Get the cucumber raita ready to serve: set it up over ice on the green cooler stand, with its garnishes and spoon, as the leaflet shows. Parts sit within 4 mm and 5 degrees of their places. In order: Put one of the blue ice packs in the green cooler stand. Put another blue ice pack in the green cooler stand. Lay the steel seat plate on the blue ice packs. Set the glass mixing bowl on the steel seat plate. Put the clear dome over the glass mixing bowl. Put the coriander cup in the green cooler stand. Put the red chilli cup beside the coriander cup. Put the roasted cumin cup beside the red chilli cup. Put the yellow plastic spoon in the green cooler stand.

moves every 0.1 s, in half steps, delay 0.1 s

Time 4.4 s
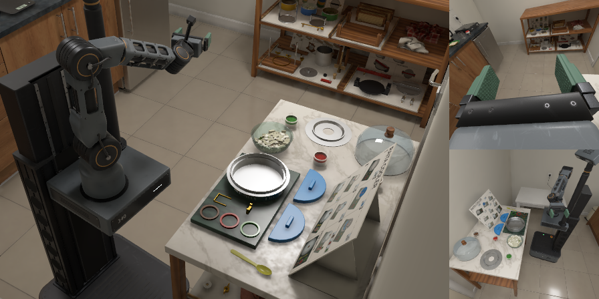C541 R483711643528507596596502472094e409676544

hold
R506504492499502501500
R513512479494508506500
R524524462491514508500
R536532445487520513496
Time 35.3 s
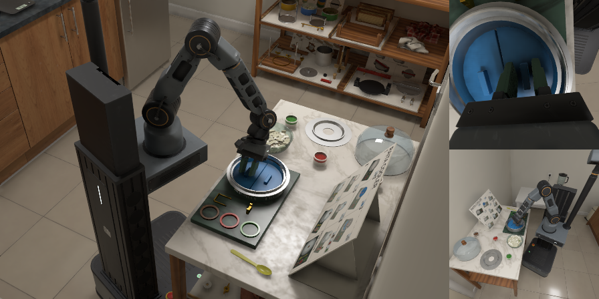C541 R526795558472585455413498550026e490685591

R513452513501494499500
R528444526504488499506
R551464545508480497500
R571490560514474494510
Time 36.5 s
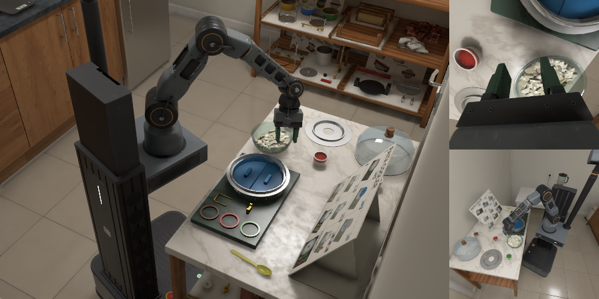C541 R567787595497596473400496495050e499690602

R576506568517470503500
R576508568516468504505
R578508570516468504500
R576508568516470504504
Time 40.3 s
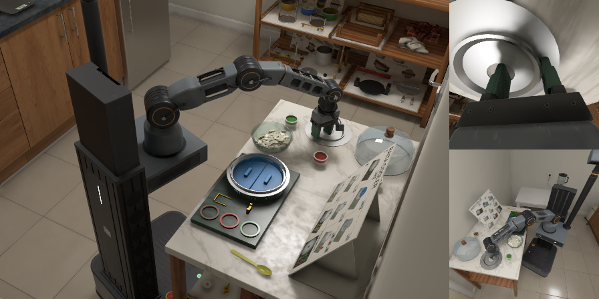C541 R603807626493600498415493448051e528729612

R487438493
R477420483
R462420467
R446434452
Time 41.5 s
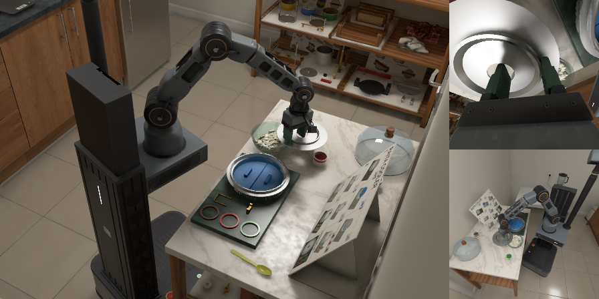C541 R566786590495600498414494448051e498689595

R427498426
R427498426499498499500
R427500426
R427500426
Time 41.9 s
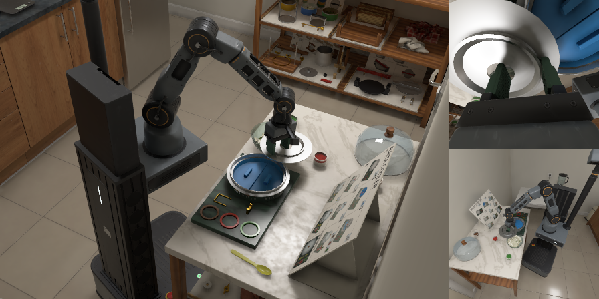C541 R550786574496600498415495448051e487683590

R428498425
R427498426
R430498429
R437502436
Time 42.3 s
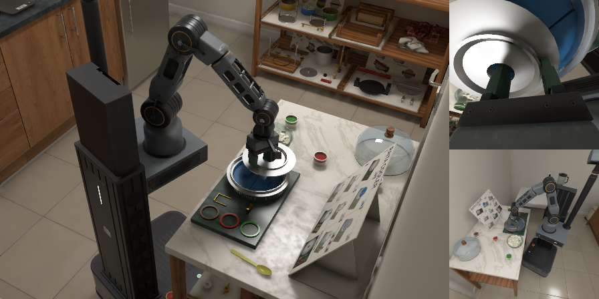C541 R534785558496600498415496448051e478680587

R458512455
R477522474
R492518489
R499506496499500499500
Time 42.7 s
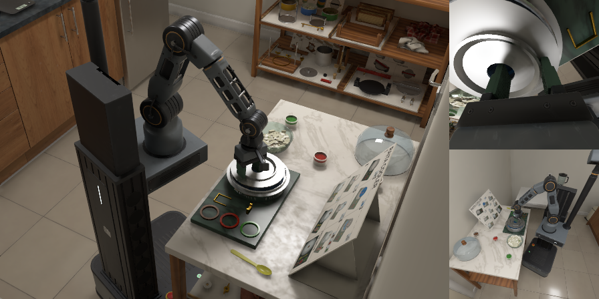C541 R527789552496600498415495448051e477680584

R500498500
hold
R503500500
R506512503501500501500
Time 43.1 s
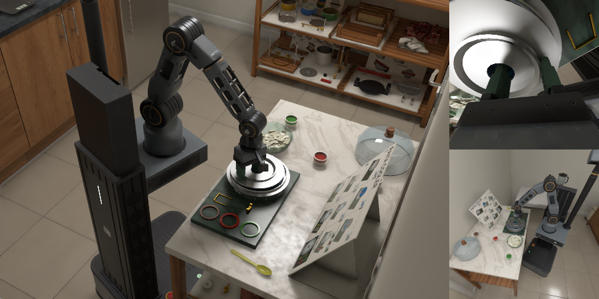C541 R527789552496600497415495448051e477680584

R507526504504500501500
R506526503
R501516501
R500506503
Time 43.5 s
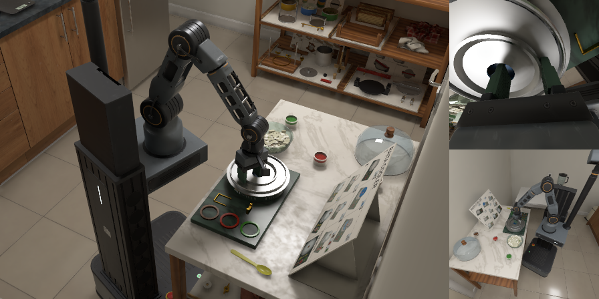C541 R528794552495600499415495448051e481682582

hold
R500500500
hold
R500500500500500500511
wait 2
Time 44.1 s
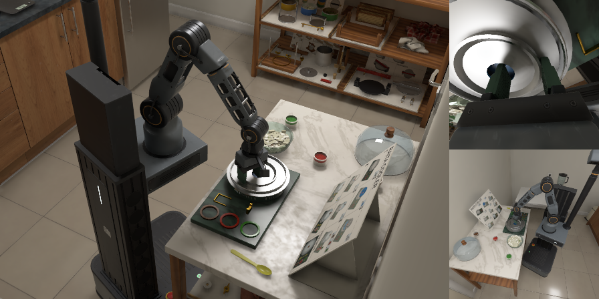C541 R528794553495600499415495448051e481682582

R500500500
hold
hold
R500482500
R501464504497500500497
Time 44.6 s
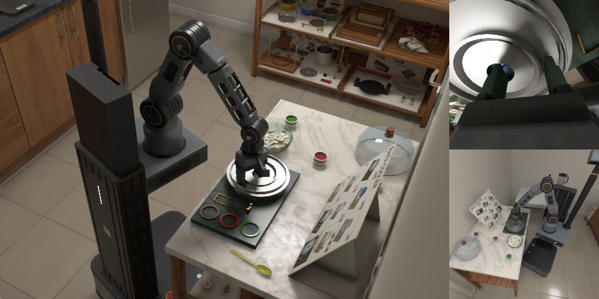C541 R528794552495600499415495448062e480682583

R513460527492494497500
R527466552483488494500
R538480572477484491500
R542492582476482490500
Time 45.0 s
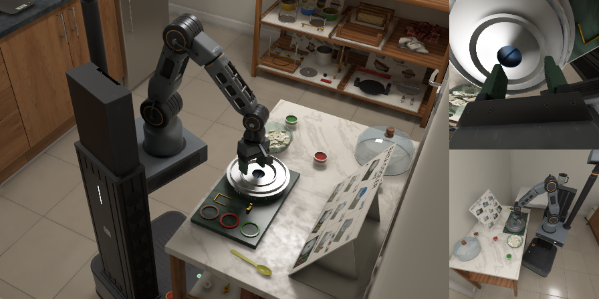C541 R532786560499599489418493443059e475679590

R545498588475480489491
R545498591475480486487
R544498589476480487500
R544498586476478487495
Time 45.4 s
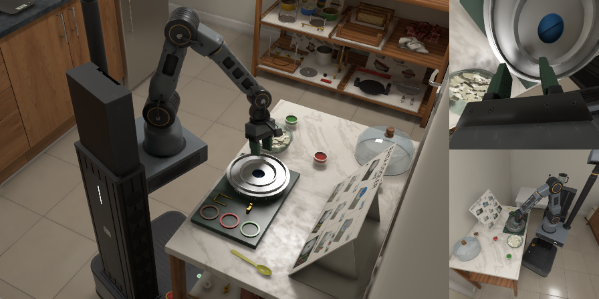C541 R542785579510595469427487434046e477679598

R545498588477478486500
R544498589479478484496
R544498586477478483500
R544498586477478483496
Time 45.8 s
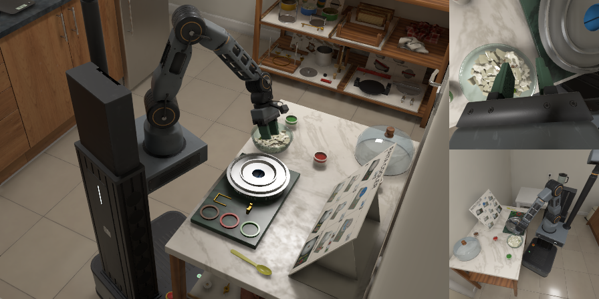C541 R551785598527585455437481425037e482681606

R541498586480478483500
R542498585480478483496
R541496581482478482500
R535500575483478483500
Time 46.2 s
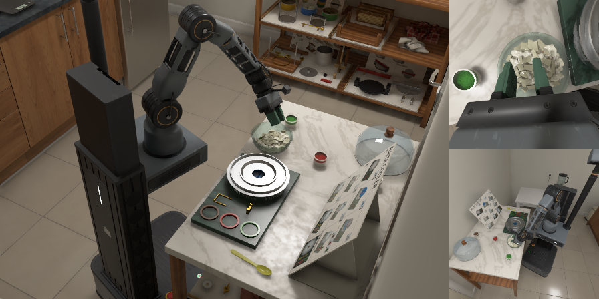C541 R561784617546572448447475419029e488686617

R524512552489484489500
R514522528494492494500
R507516510
hold
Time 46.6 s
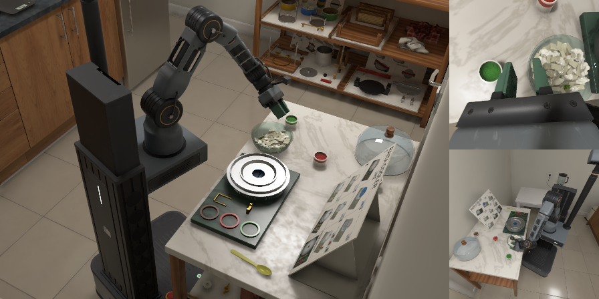C541 R566787627556564448454472416029e492690623

hold
R500500500
hold
R500506494
R500514483497500503500
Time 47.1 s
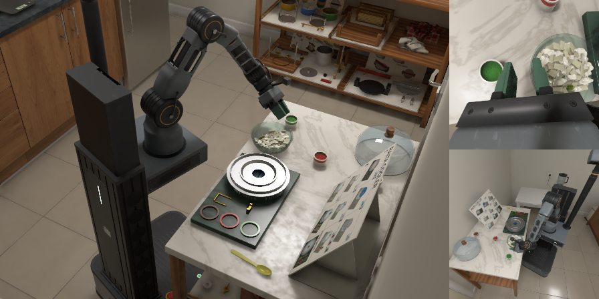C541 R566788627556565448454473416029e493690623

R499526479496498504500
R496538482
R493538487
R496526493
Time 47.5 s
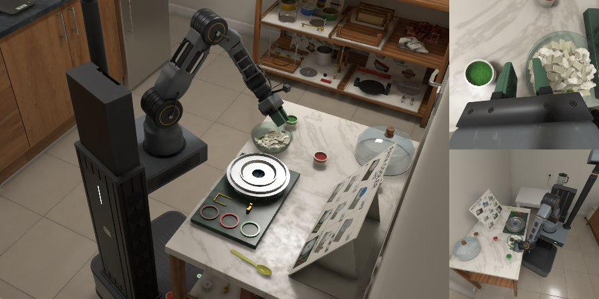C541 R565795623555565447455470416029e496693623

R497514494
R499506499
hold
hold
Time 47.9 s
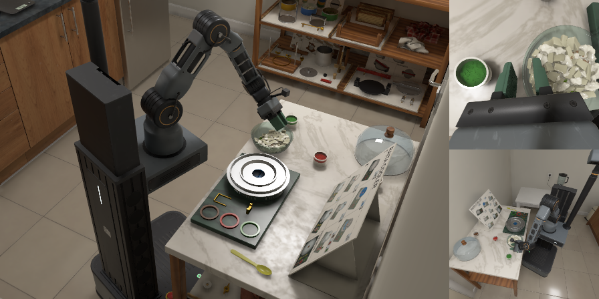C541 R565797622555565447455470416029e497694624

R500500500500500500471
hold
hold
hold
hold
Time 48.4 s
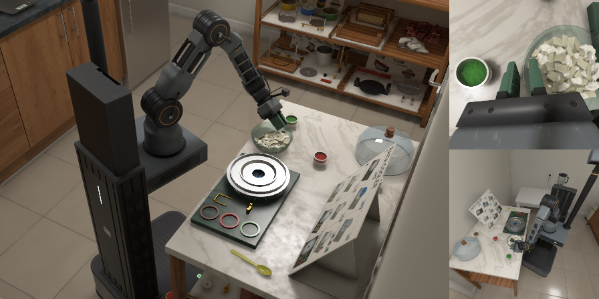C541 R565797622555564447455470416010e497694624

hold
hold
hold
R500482500499500501500
R501462499496502501500
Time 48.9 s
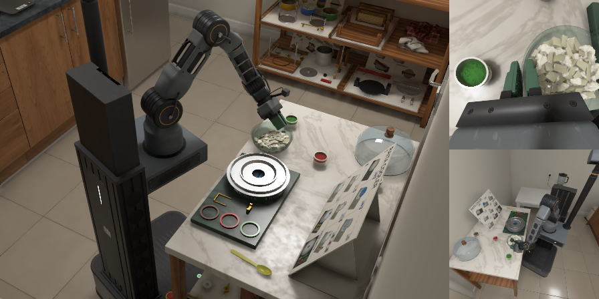C541 R565795622555565447455470416010e496693623

R500438492494502500500
R494420480493502501500
R487416456493504501500
R485428433492508500500
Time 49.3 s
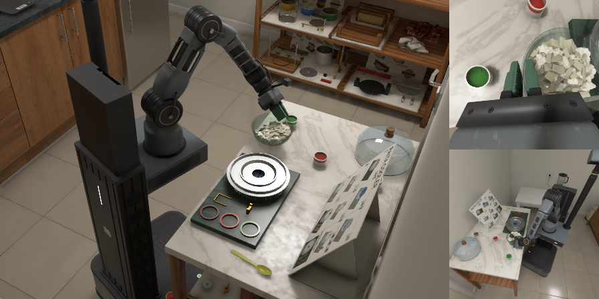C541 R563780617553564444453467418010e487686616

R482456414493510501500
R478478404496514501500
R476490400496514501500
R476496400496514501500
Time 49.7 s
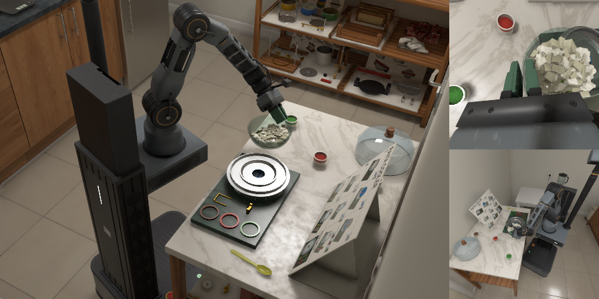C541 R559774597548563439446466423010e481681607

R475498398497516503500
R475498401497516503500
R476498405496514501500
R479500414497512500500
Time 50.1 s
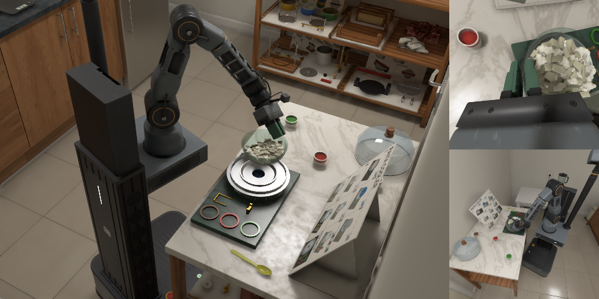C541 R554774575541562434439465429010e478679601

R485510442499508501500
R492520469497506503500
R496516490
R499504499
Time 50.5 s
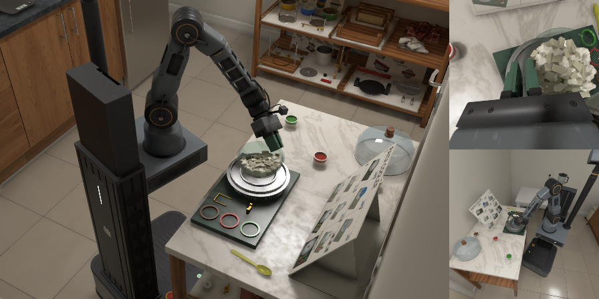C541 R552777566538563432436466432010e479680598

hold
hold
R500500500497500503500
hold
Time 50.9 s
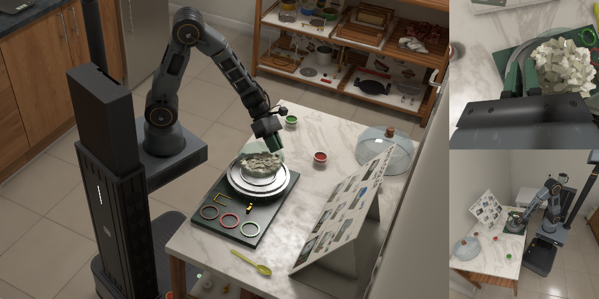C541 R552778566538563432436465432009e480680598

R499504501
R496518501
R493526501
R496520501497500503500
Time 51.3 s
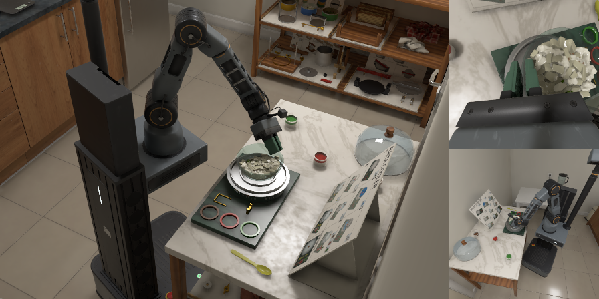C541 R551781566538562432436465432009e483681599

R499512501
hold
hold
hold
R499502499501500499514
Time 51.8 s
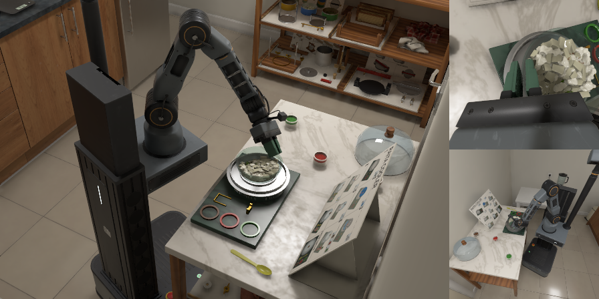C541 R551783566538562432436464432009e484682599

hold
hold
hold
hold
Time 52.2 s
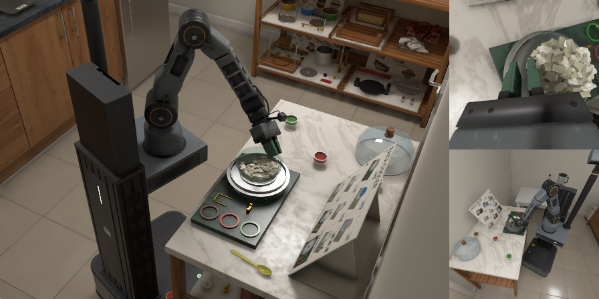C541 R551783566538563432436465432023e484682599

hold
hold
hold
R504482504
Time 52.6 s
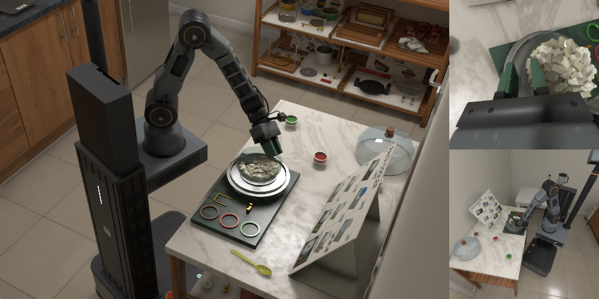C541 R551783566538563432436465432023e484682599

R511462509500500500503
R531450514500496497500
R554448520500492494505
R579462523501486493500
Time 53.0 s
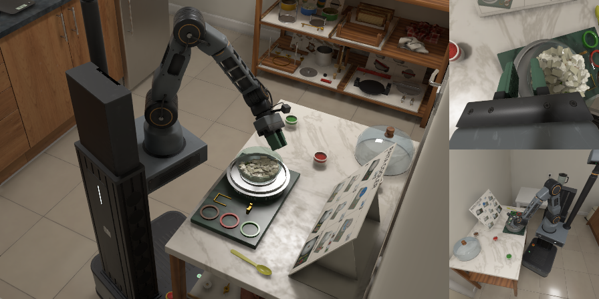C541 R558773569541562433437466430023e480680599

R597478524503480489509
R607488523504478487500
R607488523504478487503
R606488524504478487500
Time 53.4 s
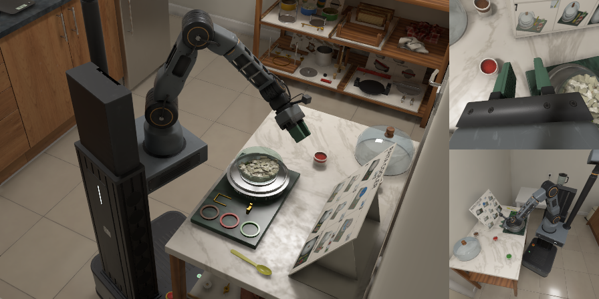C541 R581770575556560443446473420035e489684600

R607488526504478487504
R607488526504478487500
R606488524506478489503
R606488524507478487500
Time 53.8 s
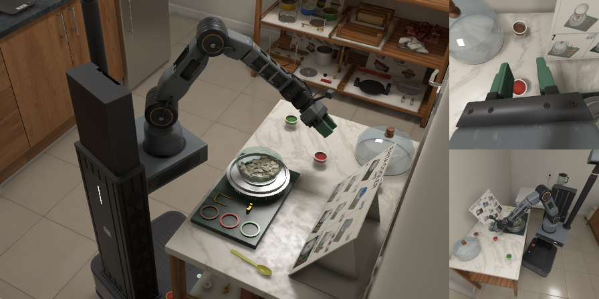C541 R605767580569556455458481411042e501691600

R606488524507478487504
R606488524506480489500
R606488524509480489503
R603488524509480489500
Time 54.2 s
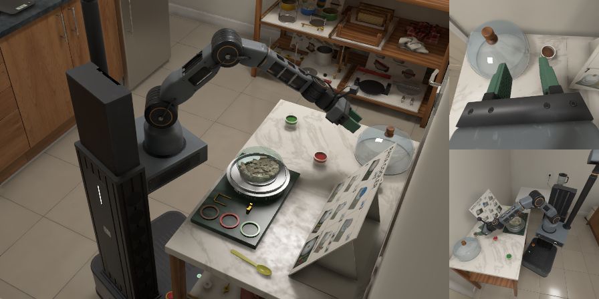C541 R628765586580552470471489405049e513701599

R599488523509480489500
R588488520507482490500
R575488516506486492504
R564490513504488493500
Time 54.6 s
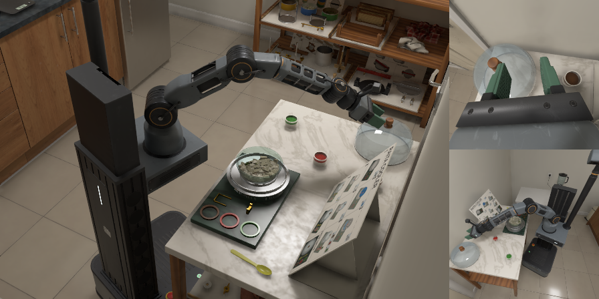C541 R648762591586548483483497402053e523716598

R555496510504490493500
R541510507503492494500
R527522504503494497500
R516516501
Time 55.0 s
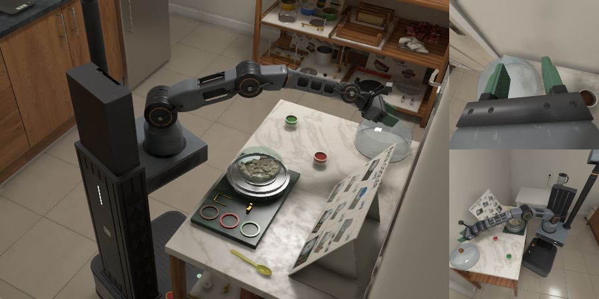C541 R657764593588546490489500401053e529729598

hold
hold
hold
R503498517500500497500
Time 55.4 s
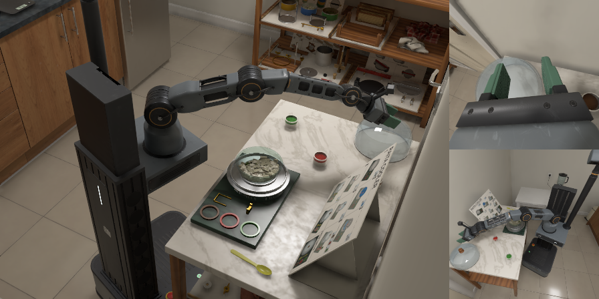C541 R658765593588546491489500401053e530730598

R507492535
R513488555499498496500
R515488564499498493500
R513500552500498494500
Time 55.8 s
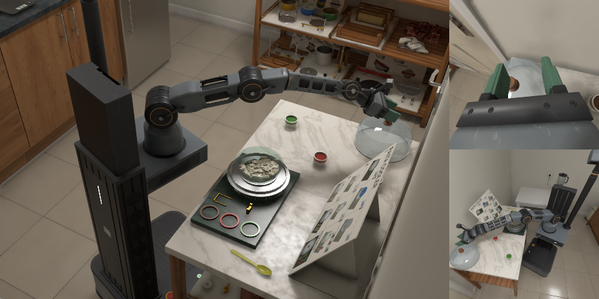C541 R660763604590542491490500400053e531735603

R507514533
R504514513500500497500
hold
hold
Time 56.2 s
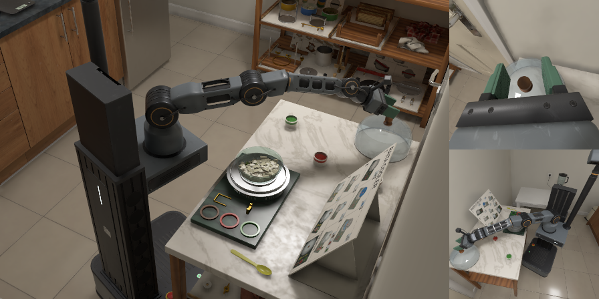C541 R662765608591540491491500400053e532739605

hold
R501510504501500501500
R503522506
R503534506500500503500
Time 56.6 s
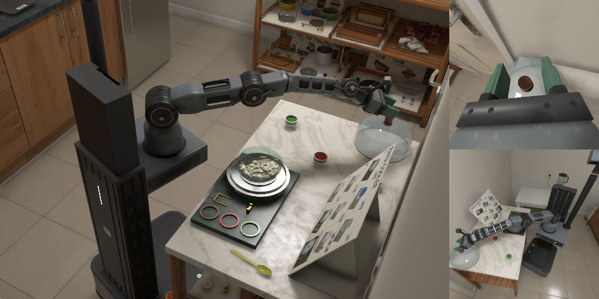C541 R662767609591541492491500400053e532742605

R503536503
R501528501
R500518500
R499510499
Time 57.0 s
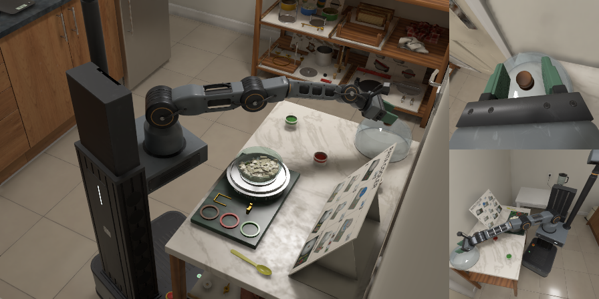C541 R662773609590542492491500400053e533746605

hold
hold
R500498500500500500460
R500500500500500500460
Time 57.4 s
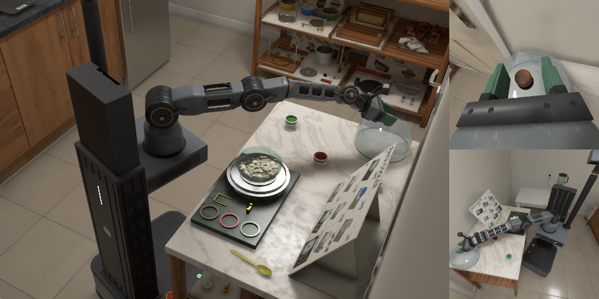C541 R662774609590542491490500400053e533746605

R500500500500500500460
hold
R500500500500500500460
R500500500500500500462
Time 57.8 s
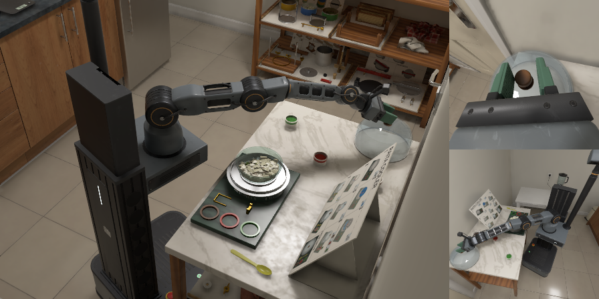C541 R662774609590542492491500400029e533746605

hold
R500500500
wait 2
R494482500
R486462500
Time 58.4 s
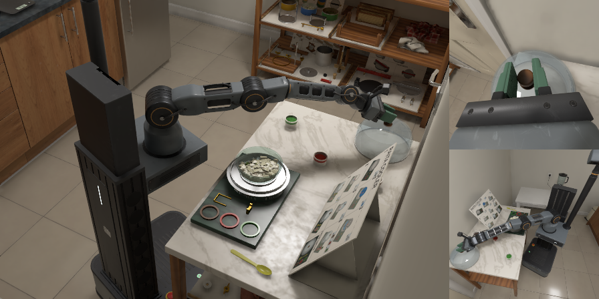C541 R662774609590542491490500400027e533743605

R475432500
R467414498
R456404493500502500500
R445406487501506501500
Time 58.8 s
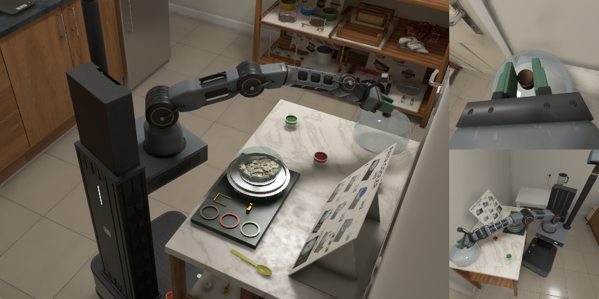C541 R656758609590542491490500400027e526722605

R432418477501514501500
R421436469500520500500
R411456462500526500500
R403474453500530500500
